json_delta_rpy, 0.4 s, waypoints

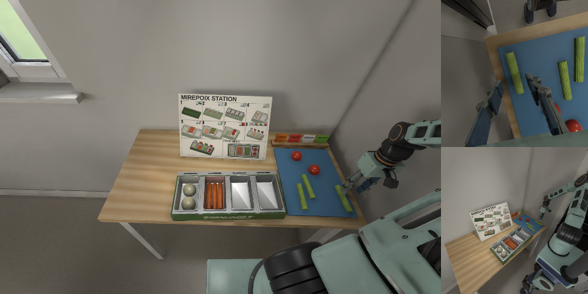R 353 -376 949, -1 1 -100, 0 100 1, 50. Base. Camera -1 134 1579, 67 -1 -74, -1 -100 0

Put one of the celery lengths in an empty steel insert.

{"arm": {"position": {"x": 0.2, "y": 0.9, "z": -8.5}, "rotation": {"roll": -0.8, "pitch": -0.6, "yaw": 0.0}, "grip": 0.26}}
